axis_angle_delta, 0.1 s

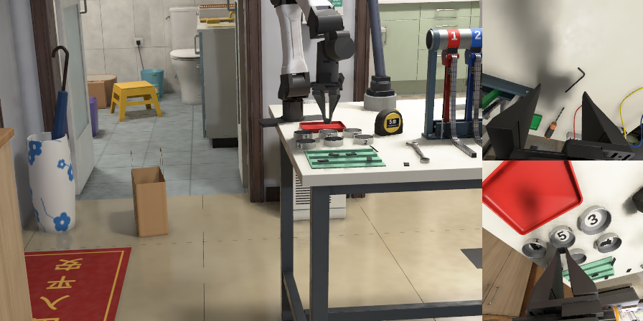R 286 -270 51, 24 -11 -97, 43 90 1, 11. L 291 377 132, 2 0 -100, -2 100 0, 75. Camera 1920 -837 457, -94 19 -29, 21 98 -3

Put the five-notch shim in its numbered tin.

right position: 0.0 0.0 -0.5; rotation: -0.01 -1.00 0.00 0.3; gripper: 0.8
